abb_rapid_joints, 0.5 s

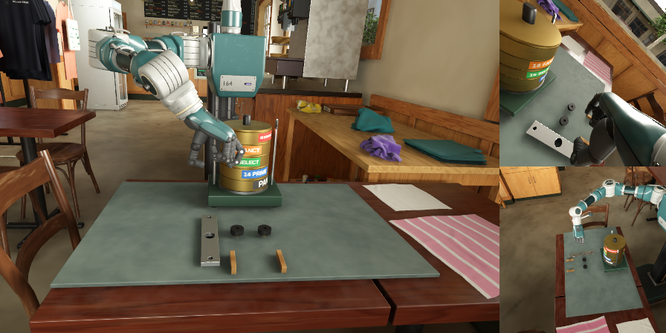R joints 90 43 -97 70 125 -64 -64, 617 -156 175, 0 -1 -100, 14 99 -1, 31, tips 16 15 108, 16 78 109, 6 43 74, -10 40 66, -22 39 60. Torso joints 664. Base. Camera 1266 -282 412, -90 28 -33, 28 96 6
MoveAbsJ [89.6,43.3,-96.8,70.4,124.7,-64.0,-64.4], vmax, fine, tool0;
g_MoveTo 30.8;
Set_thumb [15.9,15.0,108.2];
Set_index [16.0,78.1,108.5];
Set_middle [6.1,43.5,74.0];
Set_ring [-9.9,40.1,65.8];
Set_little [-21.6,39.0,59.5];
Set_torso [664.3];
Set_base [0.0,0.0,0.0];

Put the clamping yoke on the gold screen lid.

MoveAbsJ [88.7,39.7,-98.5,61.1,127.9,-65.4,-70.8], vmax, fine, tool0;
g_MoveTo 31.1;
Set_thumb [16.1,14.6,107.9];
Set_index [15.5,77.9,109.1];
Set_middle [6.1,43.5,74.2];
Set_ring [-10.7,40.2,65.8];
Set_little [-21.2,39.1,59.1];
Set_torso [660.8];
